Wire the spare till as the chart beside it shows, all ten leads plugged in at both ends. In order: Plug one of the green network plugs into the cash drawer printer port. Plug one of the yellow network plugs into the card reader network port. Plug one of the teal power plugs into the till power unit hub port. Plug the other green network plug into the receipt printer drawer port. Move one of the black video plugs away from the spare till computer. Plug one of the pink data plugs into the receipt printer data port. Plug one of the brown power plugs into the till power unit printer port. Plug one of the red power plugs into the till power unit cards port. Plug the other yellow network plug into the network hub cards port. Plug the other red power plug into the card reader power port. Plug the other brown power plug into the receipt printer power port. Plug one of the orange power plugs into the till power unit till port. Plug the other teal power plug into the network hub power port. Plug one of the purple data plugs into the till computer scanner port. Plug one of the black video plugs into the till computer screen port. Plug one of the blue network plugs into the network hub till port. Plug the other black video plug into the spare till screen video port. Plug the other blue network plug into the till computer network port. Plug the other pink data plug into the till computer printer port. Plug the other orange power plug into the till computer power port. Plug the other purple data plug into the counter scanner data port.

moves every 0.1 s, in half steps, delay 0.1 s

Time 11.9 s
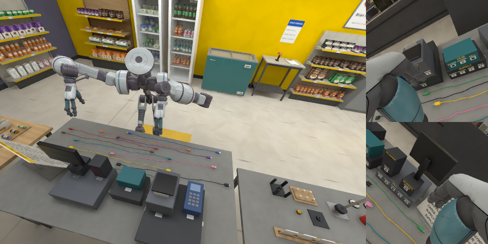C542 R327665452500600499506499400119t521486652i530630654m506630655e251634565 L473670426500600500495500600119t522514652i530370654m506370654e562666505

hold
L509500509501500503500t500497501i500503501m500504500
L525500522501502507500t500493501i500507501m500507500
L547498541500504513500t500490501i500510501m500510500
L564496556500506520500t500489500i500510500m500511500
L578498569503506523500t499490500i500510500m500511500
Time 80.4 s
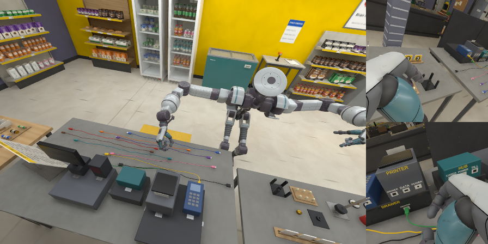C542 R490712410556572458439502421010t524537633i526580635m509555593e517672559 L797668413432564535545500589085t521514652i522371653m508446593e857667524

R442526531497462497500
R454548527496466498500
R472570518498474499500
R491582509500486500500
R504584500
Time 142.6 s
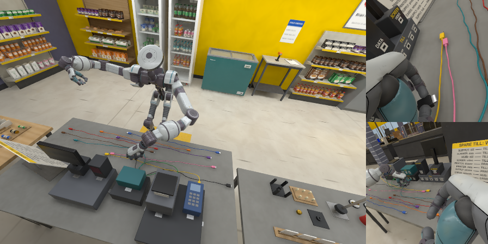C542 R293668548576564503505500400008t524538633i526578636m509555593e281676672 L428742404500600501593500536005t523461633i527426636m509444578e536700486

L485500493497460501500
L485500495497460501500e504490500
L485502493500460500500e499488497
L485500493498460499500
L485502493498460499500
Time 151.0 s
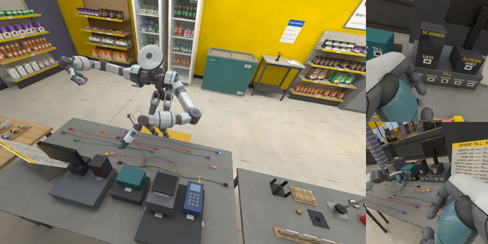C542 R293668548576565503504500400008t524538633i526578636m509555593e281677672 L398722420431572496495500600015t524467633i526417636m509446593e541700489

L482572501e487540505
L484572501499500502500e487540505
L485558500e487532505
L489546499e491526505
L496524500
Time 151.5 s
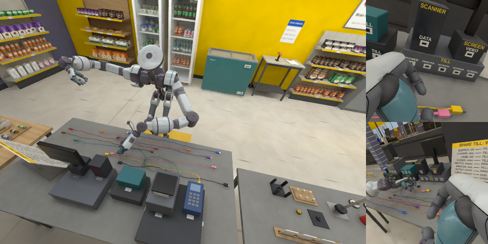C542 R293668548576565503504500400008t524538633i526578636m509555593e281677672 L392739420428570496495500600015t524467633i526417636m509446593e538710490

hold
L500498500
hold
hold
L481510498t500497500i500504500
L460520495t500499499i500503499
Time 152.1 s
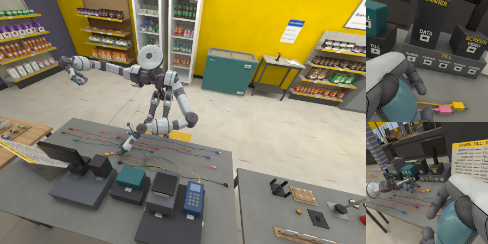C542 R293668548576564503504500400008t524538633i526578636m509555593e281677672 L391742420428569496495500600015t524467633i526417636m509446593e537712490

L443528494500502500500t501491497i502510496m500500497
L442528493t500499500i500501500m499500500e447514487
L453526496t500498500i500503500
L471522500t501492497i501508497m500500498
L489518506500500500500t500501501i500498501m500500501
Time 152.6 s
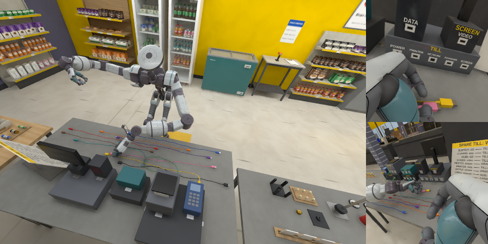C542 R293668548576565504505500400008t524538633i526578636m509555593e281676672 L379748418428570497496500600007t524462632i526423635m508446592e526716487

L497510512
L502504514
L501504516
L500510513
L498516508
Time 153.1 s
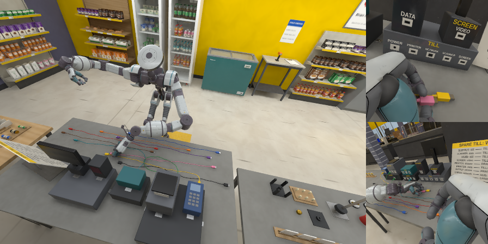C542 R293668548576564503505500400008t524538633i526578636m509555593e281676672 L378750421428570497496500600009t524463633i527421635m508446593e525718488

Li499500500
L499516502
hold
hold
L499512502t500501500i498498502
L499496502t500504500i498494502
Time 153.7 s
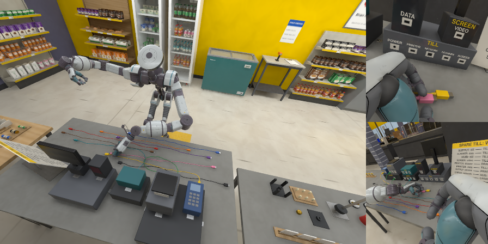C542 R293668549576564503504500400008t524538633i526578636m509555593e281676672 L378751422428569496496502600009t524463633i527421634m508446593e525719489

L501480498i498494502e502482492
L500470485i498494501e499474488
L498468475i500499500e494474489
L497488479i500501499e492488494
L499510488i500502499e496502500
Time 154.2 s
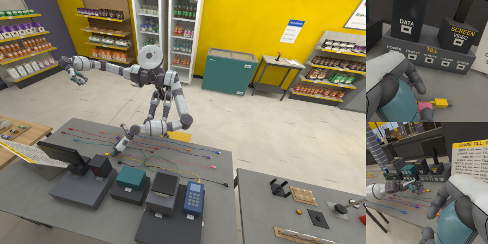C542 R293668548576564503505500400008t524538633i526578636m509555593e281676672 L378745419428570497496500600016t524467633i525415636m508446593e525716487

L499522497e498512504
L500522500i500501500e500512504
L500520500
L502520501
L500514500
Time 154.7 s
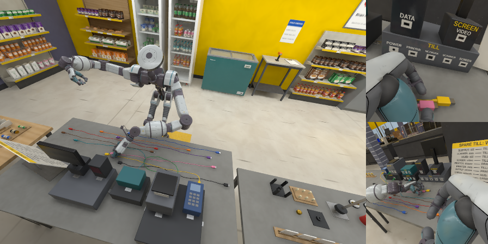C542 R293668548576564503505500400008t524538633i526578636m509555593e281676672 L378750418428570497496500600015t524467633i525416635m508446593e524717487

hold
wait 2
L500504500t500497500i500504500
L500508500t500495500i501505500
L500508500i501505500
Li501505500
